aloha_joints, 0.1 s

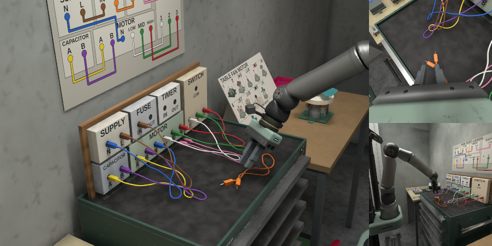R joints 80 18 71 123 24 39 -85, 481 -10 1036, 33 47 -82, 82 -57 0, 22. Torso joints 498. Camera -6 1069 1732, 49 -76 -43, -85 -53 -3
[1.388, 0.316, 1.237, 2.139, 0.422, 0.687, -1.476, 0.20, 0.498]

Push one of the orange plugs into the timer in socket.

[1.373, 0.331, 1.226, 2.126, 0.402, 0.702, -1.482, 0.20, 0.498]
